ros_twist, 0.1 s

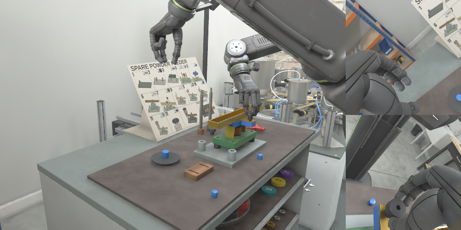R 429 -121 147, -5 4 -100, -82 57 6, 24, tips 12 21 104, 21 57 105, 5 57 105, -8 34 55, -18 33 50. L 534 138 321, 0 0 -100, -100 0 0, 25, tips 13 -21 105, 20 -58 105, 5 -58 105, -8 -34 56, -18 -33 50. Base. Camera 29 688 397, 64 -71 -29, -75 -67 0

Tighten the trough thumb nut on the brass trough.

right_twist: {linear: {x: 0.009, y: 0.003, z: -0.009}, angular: {x: 0.00, y: 0.01, z: -1.57}}
right_gripper: {position: 0.024}
right_thumb: {thumb_x: 0.000, thumb_y: 0.000, thumb_z: 0.000}
right_index: {index_x: 0.002, index_y: 0.039, index_z: 0.003}
right_middle: {middle_x: 0.000, middle_y: -0.010, middle_z: 0.000}
right_ring: {ring_x: 0.000, ring_y: 0.000, ring_z: 0.000}
right_little: {little_x: 0.000, little_y: 0.000, little_z: 0.000}
left_twist: {linear: {x: 0.000, y: 0.000, z: 0.000}, angular: {x: 0.00, y: 0.00, z: 0.00}}
left_gripper: {position: 0.025}
left_thumb: {thumb_x: 0.000, thumb_y: 0.000, thumb_z: 0.000}
left_index: {index_x: 0.000, index_y: 0.000, index_z: 0.000}
left_middle: {middle_x: 0.000, middle_y: 0.000, middle_z: 0.000}
left_ring: {ring_x: 0.000, ring_y: 0.000, ring_z: 0.000}
left_little: {little_x: 0.000, little_y: 0.000, little_z: 0.000}
cmd_vel: {linear: {x: 0.000, y: 0.000}, angular: {z: 0.00}}
